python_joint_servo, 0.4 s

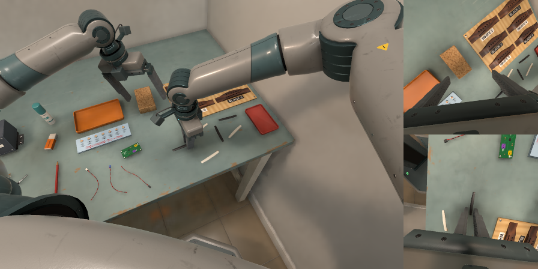R joints 92 -12 -119 90 92 -60 148, 466 175 12, 0 0 -100, 73 68 1, 16. L joints 44 60 -43 110 77 -88 49, 558 364 89, 12 -21 -97, 16 -96 23, 128. Torso joints 722. Camera 122 24 634, 52 16 -84, 29 -96 0
right.servo_j([1.607, -0.208, -2.076, 1.568, 1.603, -1.055, 2.579])
right.gripper.move(0.016)
left.servo_j([0.760, 1.054, -0.749, 1.927, 1.337, -1.539, 0.862])
left.gripper.move(0.128)
torso.move(0.722)

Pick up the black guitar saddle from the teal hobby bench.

right.servo_j([1.605, -0.207, -2.074, 1.567, 1.603, -1.058, 2.576])
right.gripper.move(0.000)
left.servo_j([0.760, 1.054, -0.749, 1.925, 1.337, -1.538, 0.861])
